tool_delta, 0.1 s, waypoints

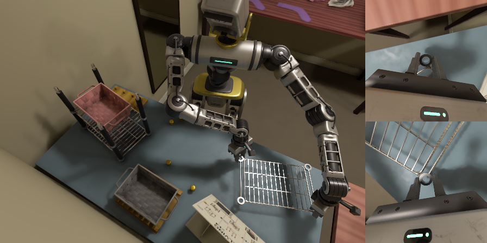R 260 928 419, 15 97 -21, -81 0 -59, 30. L 547 928 170, 15 97 -21, -80 0 -59, 30. Base. Camera 986, -2 82 57, 100 2 0

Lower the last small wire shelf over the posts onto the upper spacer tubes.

R509504458500500499491 L510503458500502500492 B500500500
